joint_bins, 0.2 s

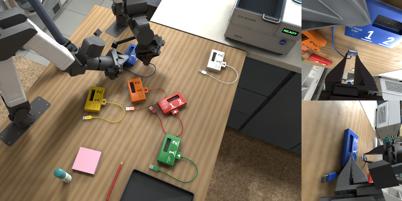R joints 71 15 144 -37 103 106, 206 125 908, 49 70 -52, 41 35 84, 0. L joints 38 -7 133 35 109 49, 294 150 914, 45 7 -89, -24 97 -5, 25. Camera 622 -347 1680, -25 41 -88, 84 55 2

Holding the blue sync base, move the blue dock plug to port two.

128 128 128 128 128 128 0 127 129 127 134 120 125 69
